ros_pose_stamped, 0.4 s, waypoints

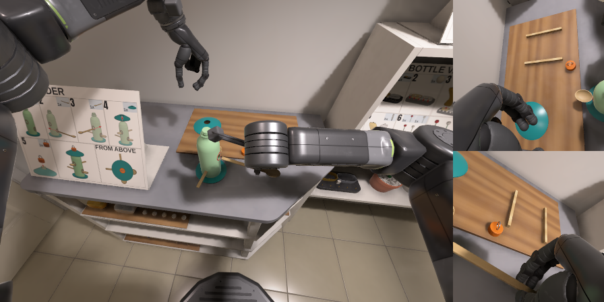R 435 -80 103, -2 0 -100, 93 -37 -1, 6, tips 15 36 125, 24 56 126, 7 57 125, -10 42 57, -22 41 53. L 610 123 259, -16 30 -94, -44 83 34, 28, tips 15 -25 125, 23 -68 125, 7 -69 126, -10 -40 66, -21 -39 60. Base. Camera 144 2 506, 66 2 -75, 3 -100 0
right_pose: {position: {x: 0.4350, y: -0.0795, z: 0.1027}, orientation: {x: -0.829, y: -0.559, z: 0.007, w: 0.004}}
right_gripper: {position: 0.0060}
right_thumb: {thumb_x: 0.0150, thumb_y: 0.0357, thumb_z: 0.1247}
right_index: {index_x: 0.0241, index_y: 0.0562, index_z: 0.1256}
right_middle: {middle_x: 0.0066, middle_y: 0.0571, middle_z: 0.1254}
right_ring: {ring_x: -0.0099, ring_y: 0.0420, ring_z: 0.0574}
right_little: {little_x: -0.0217, little_y: 0.0407, little_z: 0.0526}
left_pose: {position: {x: 0.6097, y: 0.1233, z: 0.2589}, orientation: {x: 0.238, y: -0.956, z: -0.167, w: 0.043}}
left_gripper: {position: 0.0284}
left_thumb: {thumb_x: 0.0149, thumb_y: -0.0249, thumb_z: 0.1248}
left_index: {index_x: 0.0233, index_y: -0.0681, index_z: 0.1252}
left_middle: {middle_x: 0.0065, middle_y: -0.0687, middle_z: 0.1256}
left_ring: {ring_x: -0.0099, ring_y: -0.0405, ring_z: 0.0658}
left_little: {little_x: -0.0212, little_y: -0.0386, little_z: 0.0598}
base: {forward: 0.0000, left: 0.0000, turn_left: 0.000}

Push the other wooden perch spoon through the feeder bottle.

right_pose: {position: {x: 0.4377, y: -0.0750, z: 0.1026}, orientation: {x: -0.834, y: -0.552, z: 0.015, w: 0.009}}
right_gripper: {position: 0.0000}
right_thumb: {thumb_x: 0.0160, thumb_y: 0.0447, thumb_z: 0.1219}
right_index: {index_x: 0.0232, index_y: 0.0521, index_z: 0.1246}
right_middle: {middle_x: 0.0060, middle_y: 0.0537, middle_z: 0.1242}
right_ring: {ring_x: -0.0100, ring_y: 0.0413, ring_z: 0.0577}
right_little: {little_x: -0.0214, little_y: 0.0407, little_z: 0.0526}
left_pose: {position: {x: 0.6099, y: 0.1234, z: 0.2587}, orientation: {x: 0.237, y: -0.956, z: -0.167, w: 0.043}}
left_thumb: {thumb_x: 0.0150, thumb_y: -0.0249, thumb_z: 0.1248}
left_index: {index_x: 0.0233, index_y: -0.0678, index_z: 0.1252}
left_middle: {middle_x: 0.0065, middle_y: -0.0688, middle_z: 0.1256}
left_ring: {ring_x: -0.0100, ring_y: -0.0405, ring_z: 0.0653}
left_little: {little_x: -0.0209, little_y: -0.0387, little_z: 0.0599}
